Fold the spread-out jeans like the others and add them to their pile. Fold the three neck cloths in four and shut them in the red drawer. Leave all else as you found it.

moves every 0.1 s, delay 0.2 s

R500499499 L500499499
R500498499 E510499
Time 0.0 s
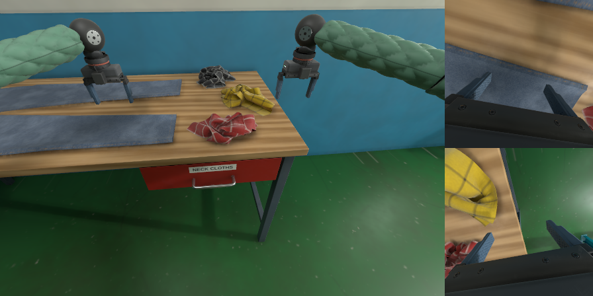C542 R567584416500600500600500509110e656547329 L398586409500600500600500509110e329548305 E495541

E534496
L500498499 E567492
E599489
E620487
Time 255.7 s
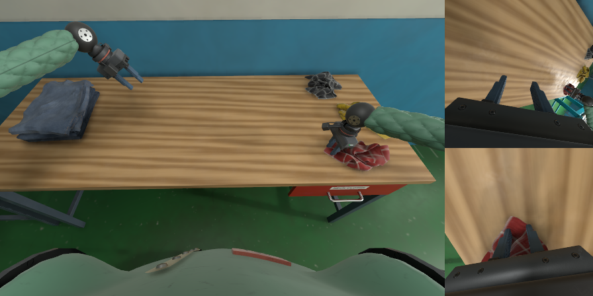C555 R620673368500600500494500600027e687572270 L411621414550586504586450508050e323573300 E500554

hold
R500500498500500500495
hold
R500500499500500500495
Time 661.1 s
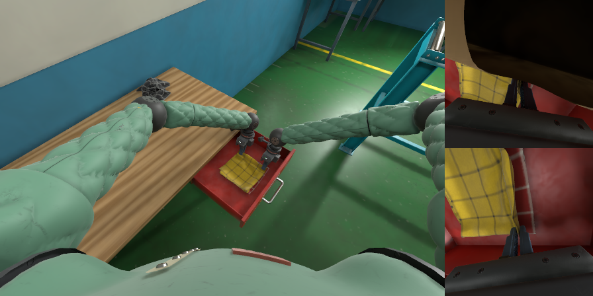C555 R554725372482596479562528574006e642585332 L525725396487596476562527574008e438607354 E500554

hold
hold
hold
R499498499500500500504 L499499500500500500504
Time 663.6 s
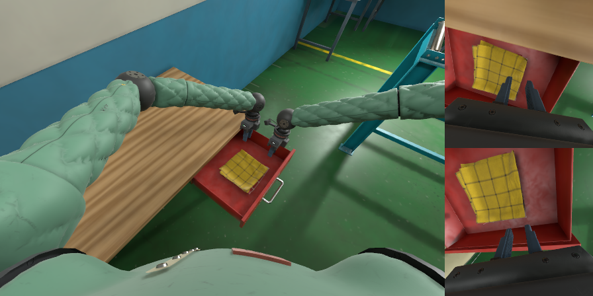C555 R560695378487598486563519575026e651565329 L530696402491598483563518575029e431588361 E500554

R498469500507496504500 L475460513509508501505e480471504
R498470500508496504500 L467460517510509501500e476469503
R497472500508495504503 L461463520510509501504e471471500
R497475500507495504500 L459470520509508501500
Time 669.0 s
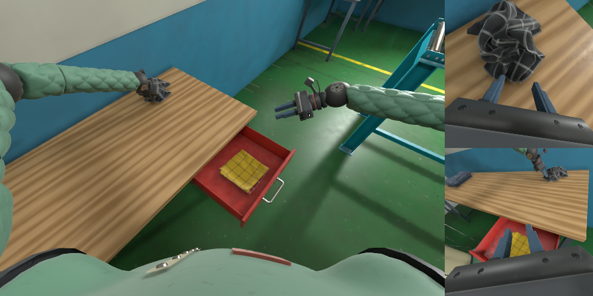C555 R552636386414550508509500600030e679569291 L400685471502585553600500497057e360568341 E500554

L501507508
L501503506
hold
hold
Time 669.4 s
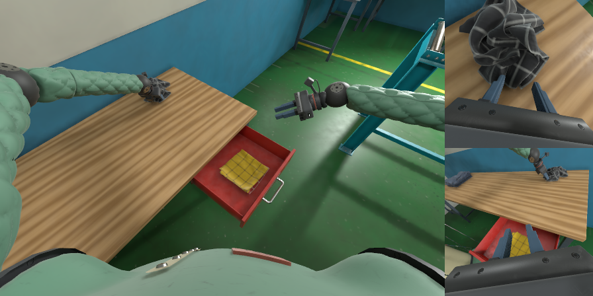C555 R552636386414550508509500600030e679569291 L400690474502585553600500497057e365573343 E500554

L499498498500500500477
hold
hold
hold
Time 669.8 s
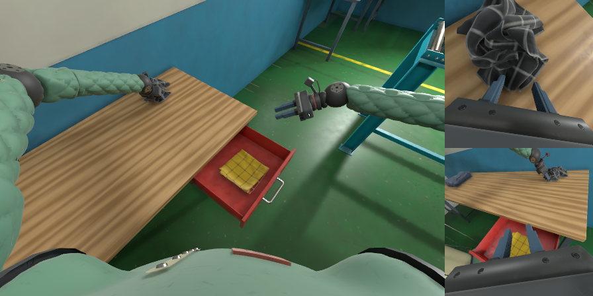C555 R552636386414550508509500600030e679569291 L400690476502585553600500497057e366574344 E500554

hold
hold
L500498498500500500480
hold
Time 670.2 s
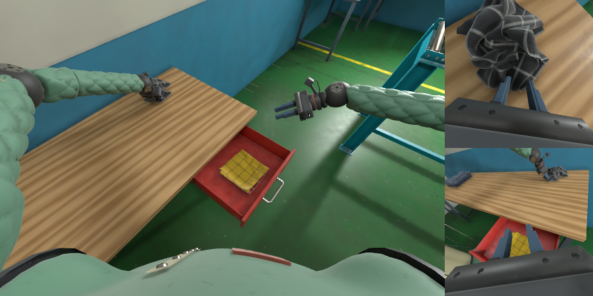C555 R552636386414550508509500600030e679569291 L400691476502585553600500497034e366574344 E500554

hold
hold
L499499498501500500493
L499499498501500500493
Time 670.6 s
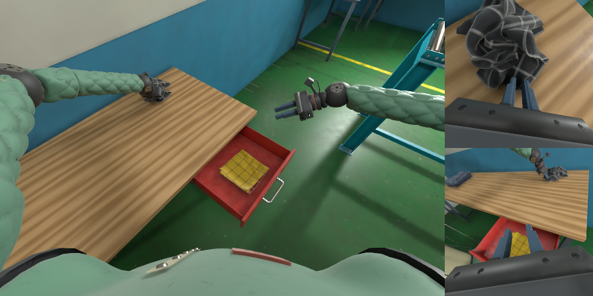C555 R552636386414550508509500600030e679569291 L401690476502585553600500496014e366574344 E500554

L499498498500500500495
hold
hold
hold
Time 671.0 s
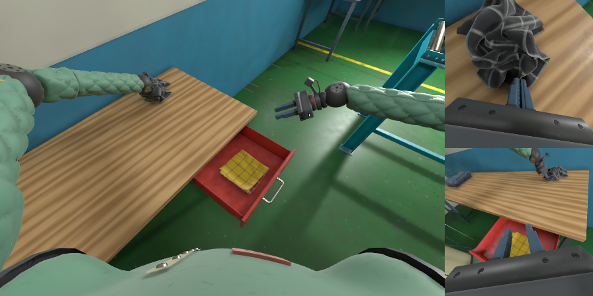C555 R552636386414550508509500600030e679569291 L400690476502585553600500496002e366574344 E500554

hold
L500492498
L499485497
L499476496
L500469496e499488502
L501467495e499485502
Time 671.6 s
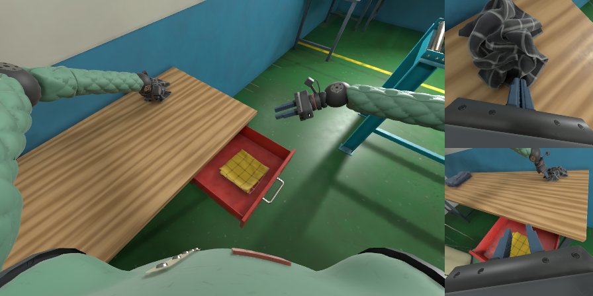C555 R552636386414550508509500600030e679569290 L400688475502585553600500496002e365572343 E500554

L502466494e497487500
L502465494e497488500
L502465494e497487499
L503463494500501500500e497486499
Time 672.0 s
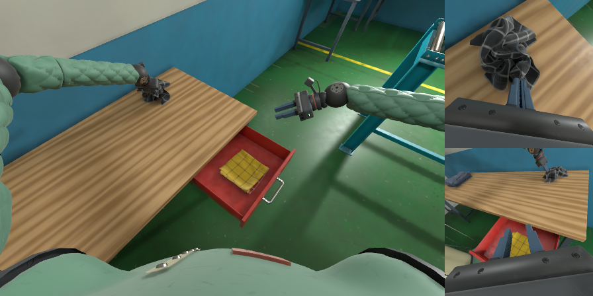C555 R552636386414550508509500600030e679569291 L401674474502585553600500496002e359563341 E500554

L504463492499502500500e497488499
R499498499 L504460492499504500500e497486499
L505460491498506500500e497485498
L507458490498506500500e498484498
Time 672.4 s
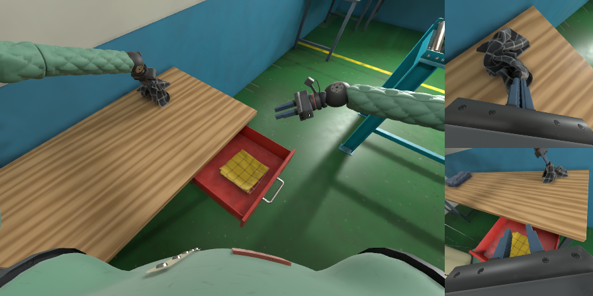C555 R552636386414550508509500600030e679569291 L403659472502585553600501495002e354554338 E500554

L508455490498506500500
L510454489498506501500
L510454487498506500500e497485496
L511453486498507500500e499483498
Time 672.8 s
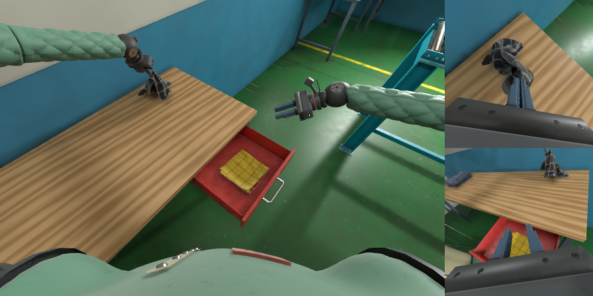C555 R552636386414550508509500600030e679569291 L406641468507586550599501486002e349544334 E500554

L512453486498507500500e500483498
L513454485498506501500
L514454484498506501500
L515454484498507500500e502485499
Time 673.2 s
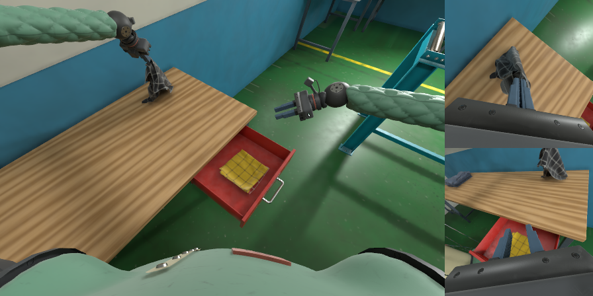C555 R552636386414550508509500600030e679569291 L411621463511588547597501476002e345535330 E500554

L515454484498507500500
L516456483498506500500
L516458483497506500500
L517459482498507501500e507486503
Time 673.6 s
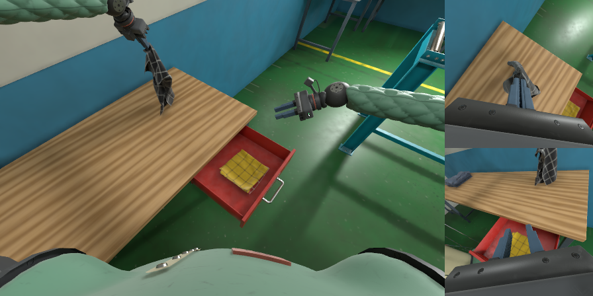C555 R552636387414550508509500600030e679569291 L418601456514589543594501467002e343527326 E500554

L517462482498507501500e507486503
L518462481498507501500e508486504
L519463481498507501500e509487505
L520465479498507501500e509488505
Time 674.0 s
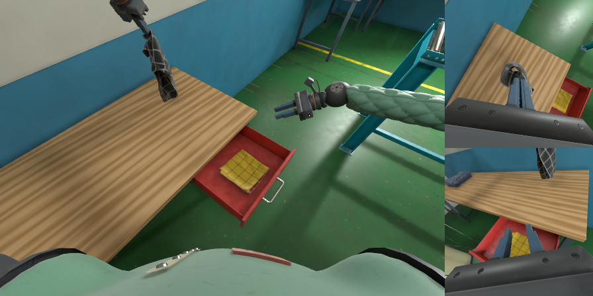C555 R552636387414550508509500600030e679569291 L425584449517590539591501458002e342520323 E500554

L521465479498507501500e510488506
L523466477498507501500e511487506
L524466476498507502500
L525466475498507502500
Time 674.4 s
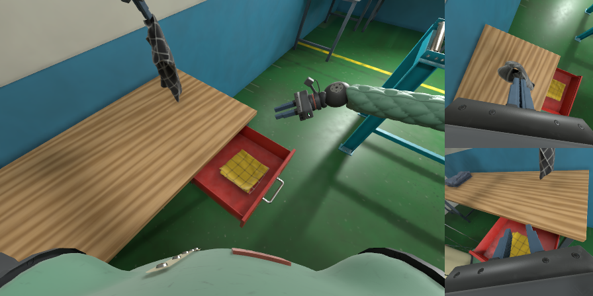C555 R552636387414550508509500600030e679569291 L434569441519592534586501449002e343513322 E500554

L527468474498507501500
L528468473498508501500e514485507
L529469472498508501500
L530469471498507501500
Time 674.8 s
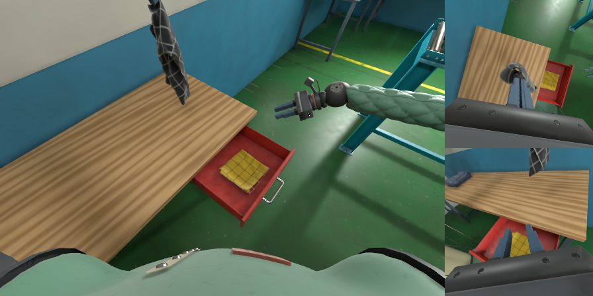C555 R552636387414550508509500600030e679569291 L444556432520593530581502441002e346506322 E500554

L531471470498507501500
L531471469498507502500e519484509
L532471469498507502500e521482509
L534472468498507501500e522484510
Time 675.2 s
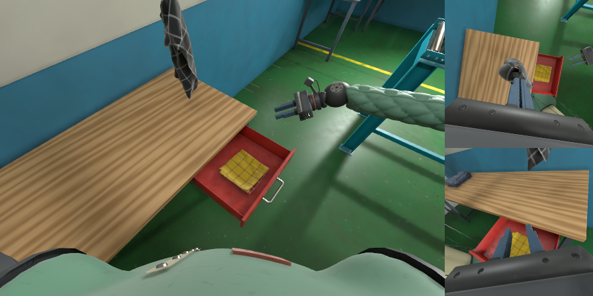C555 R552636387413550508509500600030e679569291 L460542418522594525573501431002e350499323 E500554

L535472467498507501500e522484510
L536474466498507501500e524485511
L535475467498507501500e524486511
L528481473498506501500e522489510
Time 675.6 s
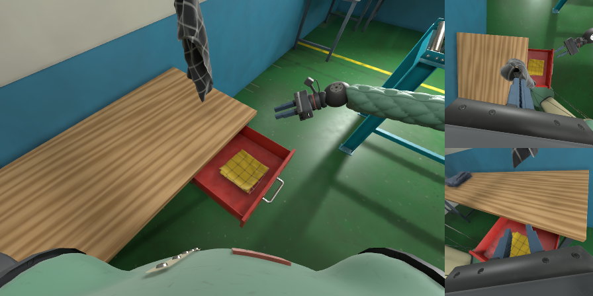C555 R552636387413550508509500600030e679569291 L475530405521596520565501424002e357490324 E500554

L519485480498504501500e518493509
L509492489499502500500e511498507
L501497496
hold
